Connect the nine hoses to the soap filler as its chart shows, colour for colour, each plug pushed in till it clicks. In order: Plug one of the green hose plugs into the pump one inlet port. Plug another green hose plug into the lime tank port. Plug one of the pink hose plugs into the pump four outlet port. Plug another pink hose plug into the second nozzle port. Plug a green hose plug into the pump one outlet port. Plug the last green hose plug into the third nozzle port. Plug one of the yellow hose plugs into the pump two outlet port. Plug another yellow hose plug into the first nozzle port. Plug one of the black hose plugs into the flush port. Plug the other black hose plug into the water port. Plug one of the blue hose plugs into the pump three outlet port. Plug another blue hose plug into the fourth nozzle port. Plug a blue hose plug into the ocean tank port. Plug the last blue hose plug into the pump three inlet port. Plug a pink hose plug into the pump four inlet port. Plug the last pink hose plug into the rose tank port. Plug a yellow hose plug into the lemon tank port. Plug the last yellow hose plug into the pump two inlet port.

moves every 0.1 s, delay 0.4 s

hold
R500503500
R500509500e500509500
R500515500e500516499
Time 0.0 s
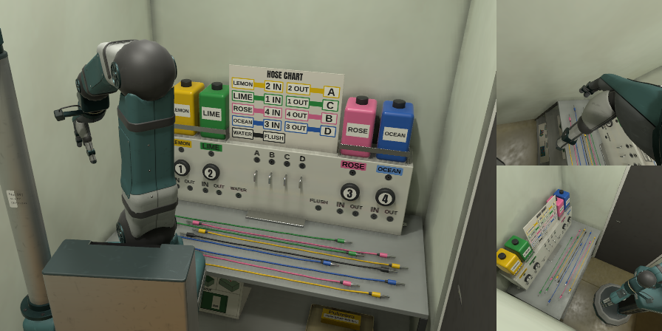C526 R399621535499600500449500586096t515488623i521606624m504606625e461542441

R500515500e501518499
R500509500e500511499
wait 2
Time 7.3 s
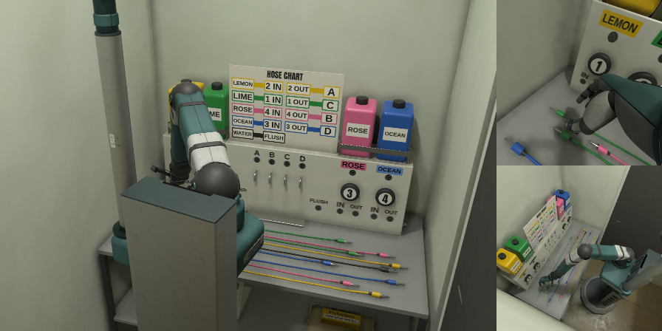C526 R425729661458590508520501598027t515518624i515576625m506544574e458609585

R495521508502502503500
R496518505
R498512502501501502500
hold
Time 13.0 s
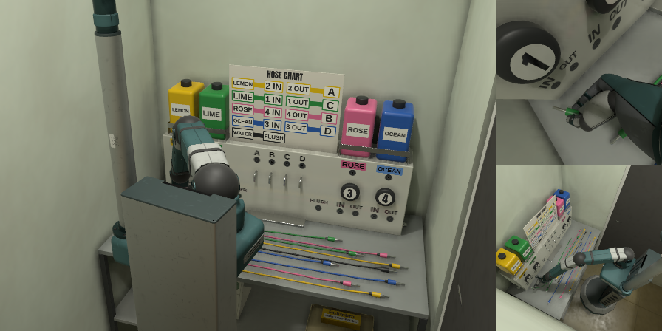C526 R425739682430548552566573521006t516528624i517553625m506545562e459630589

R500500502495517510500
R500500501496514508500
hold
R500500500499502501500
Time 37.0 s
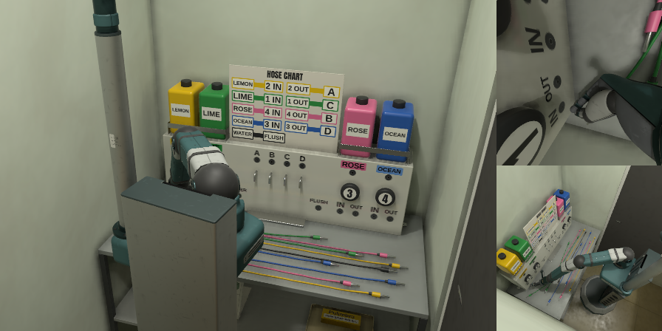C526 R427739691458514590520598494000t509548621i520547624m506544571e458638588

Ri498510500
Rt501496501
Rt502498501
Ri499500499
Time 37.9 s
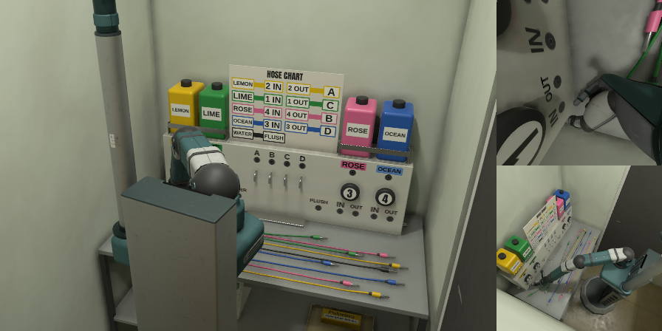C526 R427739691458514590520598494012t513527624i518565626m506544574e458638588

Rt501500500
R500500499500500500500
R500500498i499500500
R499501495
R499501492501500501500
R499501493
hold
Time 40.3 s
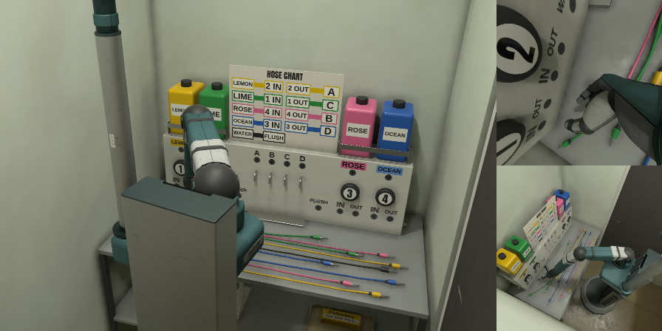C526 R448738674443540572558582501027t515518624i515576626m506544574e468619590

R556496478496478480500
R557496479497477480500
R557496479497477480500
R556495479498477480500
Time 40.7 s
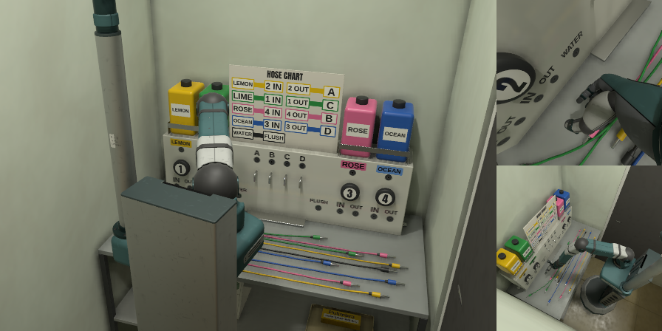C526 R470737664439561551577561518027t515518624i515576626m506544574e481610590

R555494479498477480500
R554495478497477481500
R553497478496477481500
R552500478496477481500
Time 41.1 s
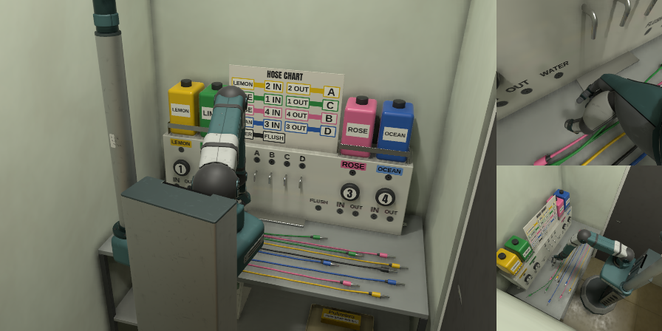C526 R493736655446579530582539542027t515518624i515576626m506544574e494605587

R552503479496477480500
R553506481497478480500
R553508482497479479500
R551510483497479479500
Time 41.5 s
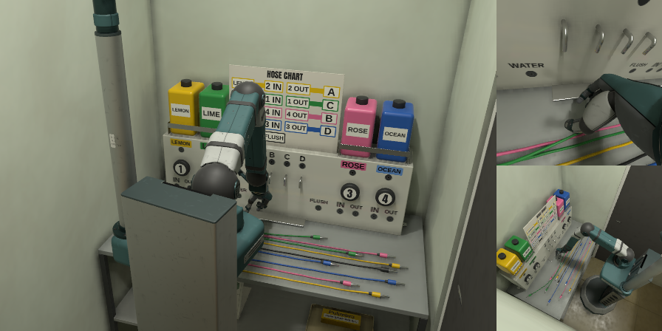C526 R515735645464592512572520566027t515518624i515576626m506544574e506601584

R548510484496480480500
R545510486496482481500
R542510487496484482500
R537510488496486484500
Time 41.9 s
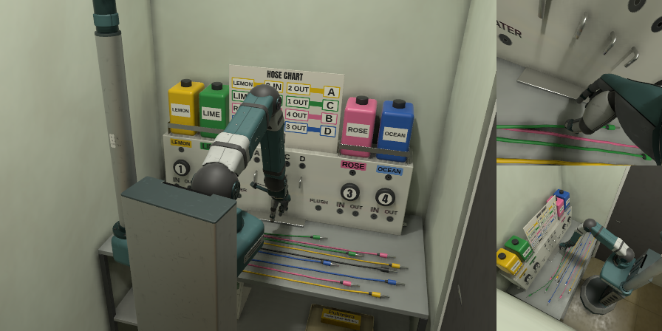C526 R537739638490599501552505585027t515518624i515576626m506544574e517604581

R533509490496487485500
R528508491496489487500
R524508492497491489500
R520508494497493491500
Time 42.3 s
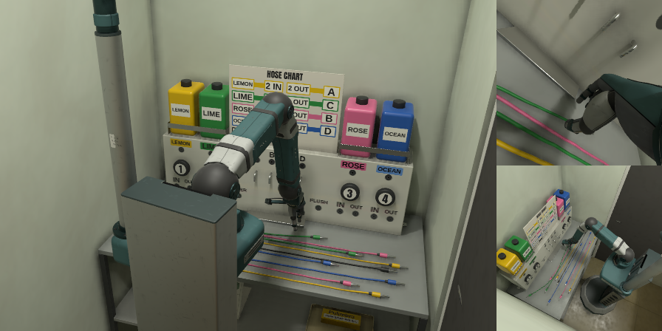C526 R555743633516599496531499595027t515518624i515576626m506544574e525609578

R515507496498494493500
R509504497
hold
R501500499500500500500
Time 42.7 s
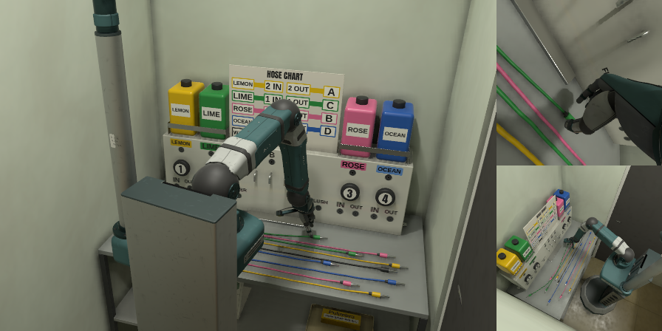C526 R566746630532595495518500598027t515518624i515576626m506544574e530613577

hold
R500501500t500506500i500493500
R500507500500501501500
R501514500t500506500i500493500
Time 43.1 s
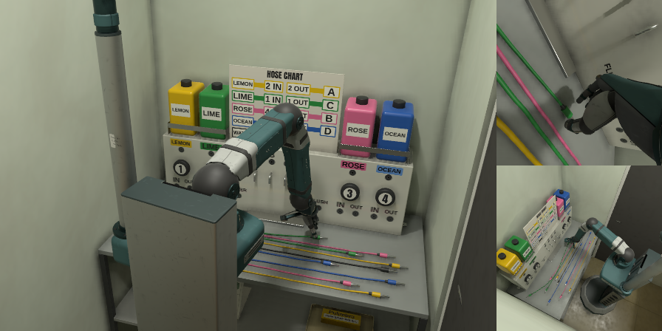C526 R568747630535593495515500599027t515518624i515576626m506544574e531615576

R501516500500501501500t500505500i500493500
R501513501500501501500t500504500i500493500
R500508500501501501500t500504500i500493499
R500505500t500504500i500493500
Rt500505500i501493500
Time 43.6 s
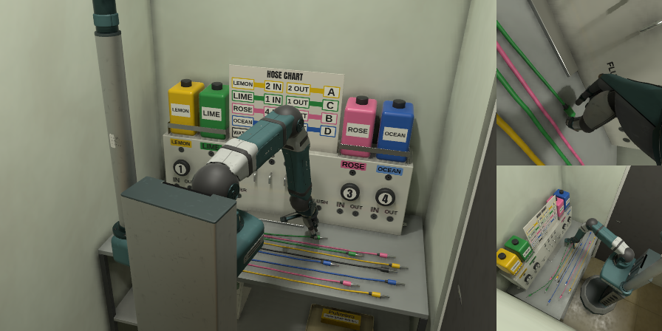C526 R569751630534594494516500599017t515524624i515569626m506544574e531619577

Ri501493500
R500504498499500501500t500505500i501491499
Rt500505500i501490499
Rt501504499i502491497
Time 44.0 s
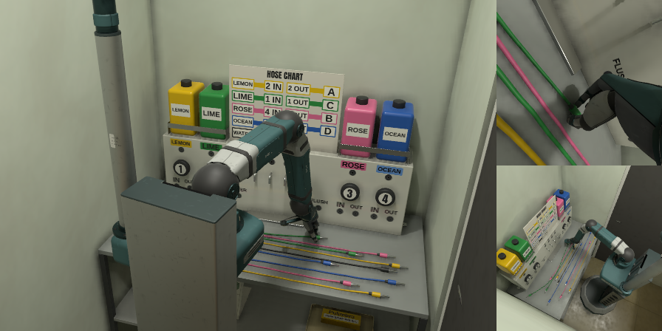C526 R569753630534594495517499598010t515529625i515562626m506544574e531621577

Rt501514495i503481493m500500498
Rt502523491i505473488m500500497
Rt503526489i506472486m500500497
Rt503526489i506470486m500500497
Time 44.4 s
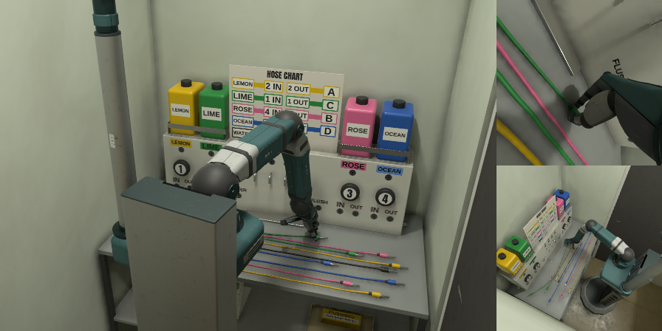C526 R569753630534594495517499598005t515532625i515559627m506544574e531621577

Rt503525490m500500497
R500503497t503524491i506472488m500500497
R502498497t503521492i505474489m500500497
R506493496499501500500t502520493i504476490m500500497
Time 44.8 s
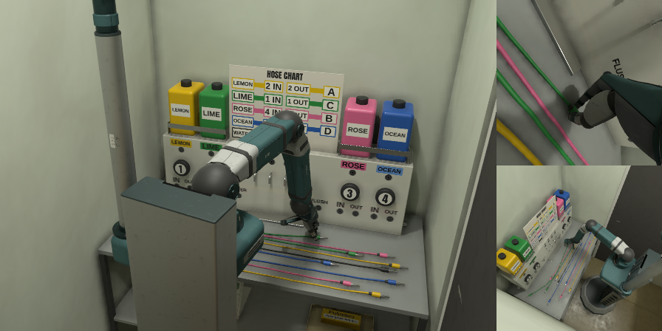C526 R569753630534594495518499598002t515534624i516558626m506544571e531621577

R516491494500502499500t502517494i504480492m500500497
R525493492500503499500t501510497i502487495m500500497
R531497490499504499500t501508498i499489496m500500497
R533499490499504499500t502509498
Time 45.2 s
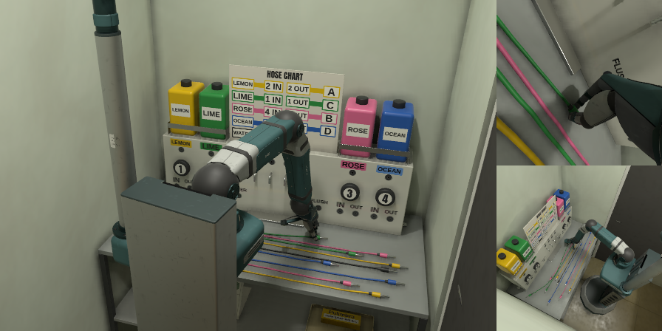C526 R569752630533594494518500598003t515533624i516557626m506544568e532619577

R532499490499504498500i500490497m500501498
R529499491500503498500m500501499
R525502492500503498500
R521505493500503499500
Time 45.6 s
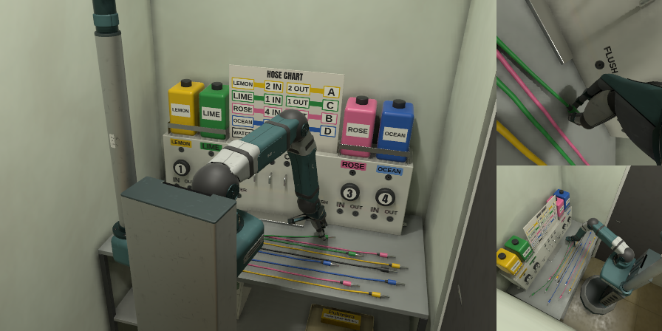C526 R579750627534594492522501597004t514531625i517557626m506544564e537620573

R514508495t502510497m500500501
R507510497
R502508498500500499500
R501503499i501491497
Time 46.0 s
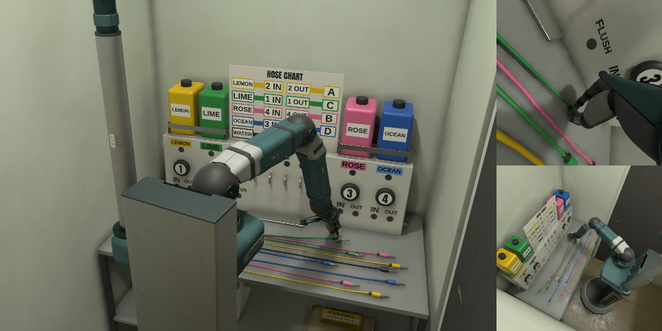C526 R591751624536593490527500596005t515531625i516557626m506545563e541623570

Rt502512497i501490497
Rt502514496i502488496
Rt501511497i501491497
Rt500504499i500497499
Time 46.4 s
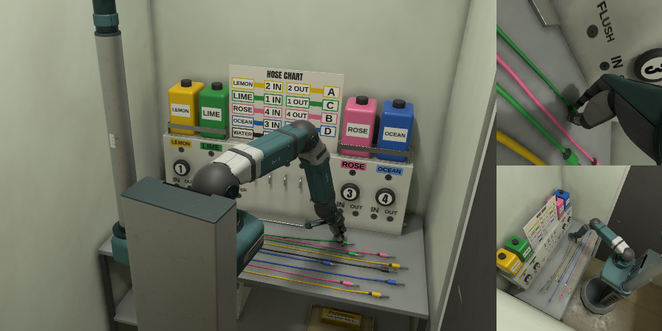C526 R593753623537592490528500596005t516531625i516557626m506545563e542625569

Rt500499500i500501500
Rt500497500i500503500
Rt500495500i499505500
Rt500484499i499521498m500499505
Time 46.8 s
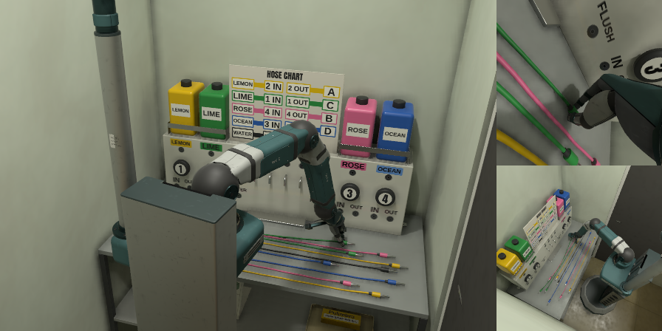C526 R593753623537592490528500596005t516531625i516557626m506545564e542625569

Rt500481499i499525498m500500504
Rt500482499i500524498m500499507
Rt501487499i500512499m500500506
Ri500498501m500499505
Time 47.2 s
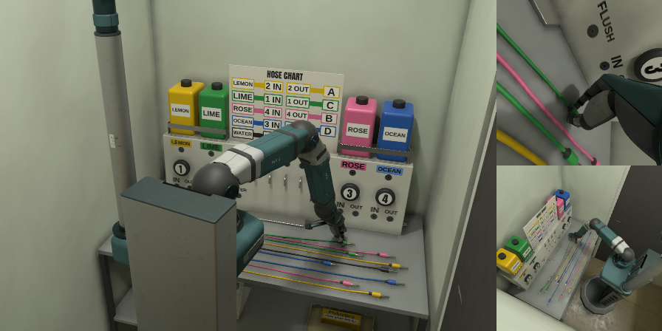C526 R593753623537592490528500596009t515527625i516558626m506545564e542625569

Rt501496500i500493502m500500503
Rt501500500i500492501
Rt500510501i500495500m500500501
Rt500504501i501497500
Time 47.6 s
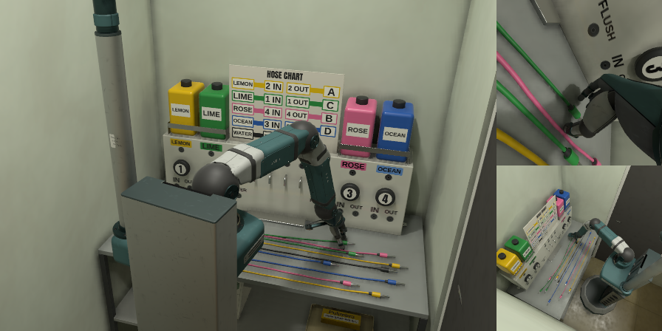C526 R594753622537592489528500596041t514509623i515584624m506544572e542625569

Rt500510500i501492499m500500499
Rt501514499i502486498m500500497
Rt502517498i502484497
Rt502515498i502487498m500500497
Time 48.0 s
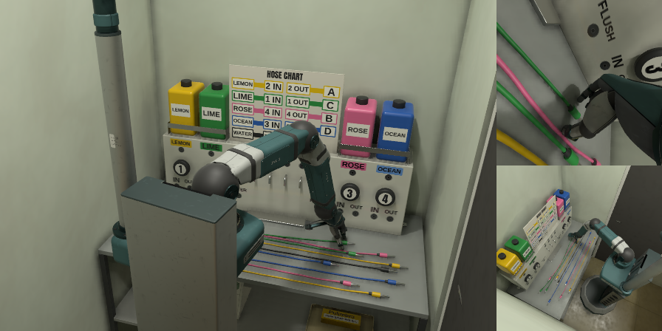C526 R594753623537592490528500596036t515510624i514578625m506544574e542625569

Ri500497500m500500497
Rt500492502i498513503m500500502
Rt500487503i498515503m500500502
R500500501t499485502i498516502
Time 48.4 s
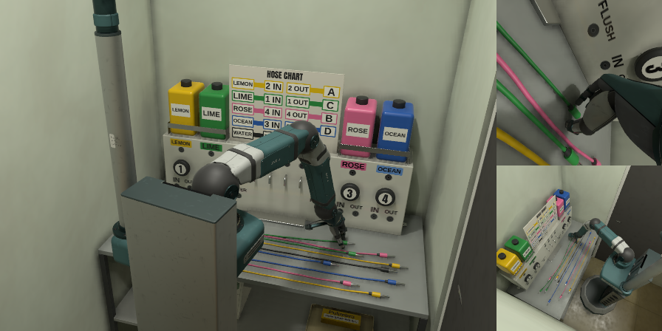C526 R594753622537592489528500596016t515523623i517564623m506544571e542625569

R500498500t500490501i499511501m500500502
R500493500t501493500i500508500
R500486500t501500500i500501500m500500502
R500484500t500504500i500497500
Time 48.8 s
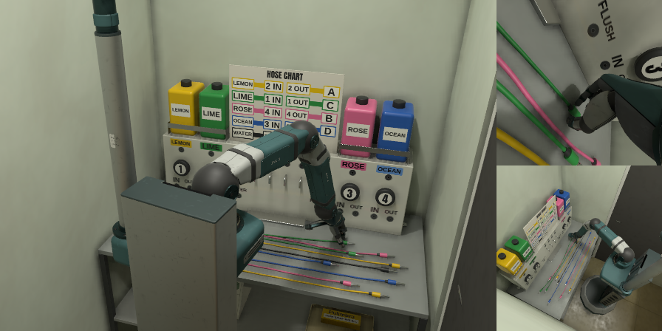C526 R594753622537592490528500596023t515520624i515572625m506544572e542625569

R500487500t500505500i500495500
R500492500
hold
hold
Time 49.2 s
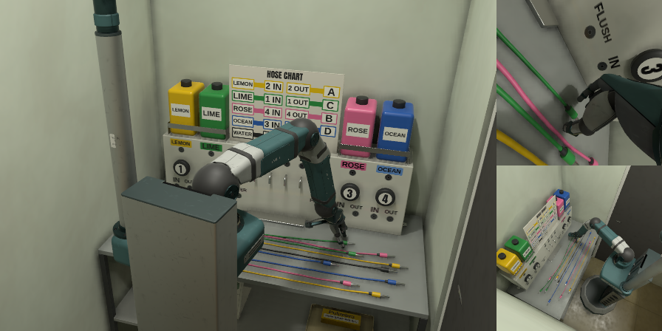C526 R593750622537592490528500596034t515513625i515580626m506544574e542621569

Rt500501500
R498499501500500501500
R489495504500501503500
R477491507502502505500
